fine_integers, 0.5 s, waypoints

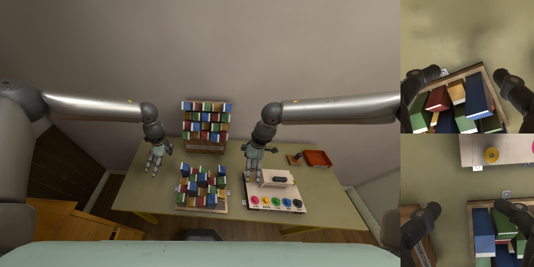R 470 -236 171, 0 0 -100, -100 6 0, 60, tips 0 -39 145, 23 103 129, 0 38 146, -23 102 129. L 495 186 153, 0 -1 -100, 84 -54 0, 59, tips 0 39 144, 23 -103 129, 0 -38 146, -23 -102 130. Base. Camera 134 0 768, 66 0 -75, 1 -100 0
47050,-23610,17092,-21560,22828,75,5963,0,-3941,14465,2303,10271,12913,0,3793,14614,-2303,10232,12903,49496,18620,15288,27530,15055,-66,5948,0,3921,14445,2303,-10267,12904,0,-3797,14604,-2303,-10193,12985,0,0,0

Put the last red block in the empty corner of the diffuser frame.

47047,-23609,17092,-21559,22825,84,6078,0,-3974,14467,2303,10270,12930,0,3828,14617,-2303,10327,12867,56641,26556,12494,22086,22209,12,6064,0,3954,14447,2303,-10258,12913,0,-3834,14608,-2303,-10406,12848,-9,2,-2
